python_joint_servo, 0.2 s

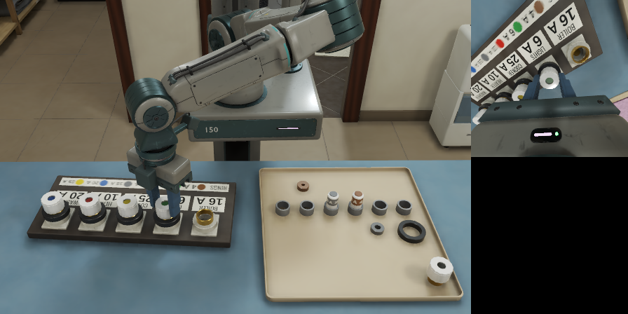R joints -35 63 -83 108 66 76 145, 519 -143 77, 1 0 -100, 56 83 0, 37. Torso joints 473. Base. Camera 1145 -10 710, -77 0 -64, 1 100 -1
arm.servo_j([-0.612, 1.104, -1.455, 1.893, 1.158, 1.322, 2.533])
arm.gripper.move(0.037)
torso.move(0.473)
base.move(0.000, 0.000, 0.000)

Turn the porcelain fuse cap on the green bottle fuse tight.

arm.servo_j([-0.616, 1.142, -1.488, 1.892, 1.188, 1.361, 2.755])
arm.gripper.move(0.029)
